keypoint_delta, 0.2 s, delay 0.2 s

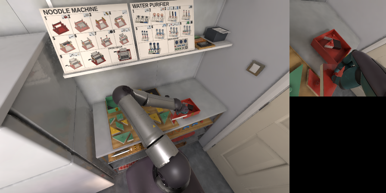R 278 765 517, 0 100 -1, 82 1 57, 1, tips 15 35 124, 16 58 126, 6 44 69, -10 41 61, -21 40 55. Base. Camera 1697, 0 74 67, 100 0 0

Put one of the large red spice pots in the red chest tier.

R616500559505500504497500498t500504499i500496498m500500500r500499500l500500500 B500500500
